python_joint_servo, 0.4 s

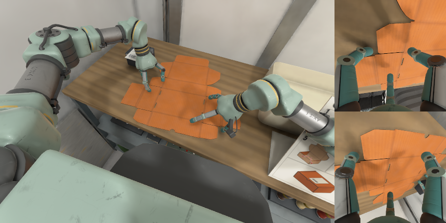R joints 60 34 -68 119 -140 92 159, 450 -33 896, 15 44 -88, 29 84 47, 142, tips 0 -82 147, 71 41 147, -71 41 147. L joints 83 39 -95 69 -105 94 -55, 571 261 872, -10 -24 -97, 60 -79 13, 87, tips 0 52 146, 45 -26 147, -45 -26 147. Torso joints 367. Base. Head 19 55. Camera 94 24 1390, 54 18 -82, 32 -95 0
right.servo_j([1.054, 0.589, -1.183, 2.069, -2.450, 1.613, 2.770])
right.gripper.move(0.142)
right.move_thumb(0.000, -0.082, 0.147)
right.move_index(0.071, 0.041, 0.147)
right.move_middle(-0.071, 0.041, 0.147)
left.servo_j([1.452, 0.689, -1.652, 1.201, -1.826, 1.636, -0.963])
left.gripper.move(0.087)
left.move_thumb(0.000, 0.052, 0.146)
left.move_index(0.045, -0.026, 0.147)
left.move_middle(-0.045, -0.026, 0.147)
torso.move(0.367)
base.move(0.000, 0.000, 0.000)
head.move(0.325, 0.966)

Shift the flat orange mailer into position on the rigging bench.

right.servo_j([1.031, 0.587, -1.189, 2.052, -2.464, 1.593, 2.761])
left.servo_j([1.431, 0.681, -1.651, 1.183, -1.826, 1.617, -0.968])
left.gripper.move(0.088)
left.move_thumb(0.000, 0.051, 0.147)
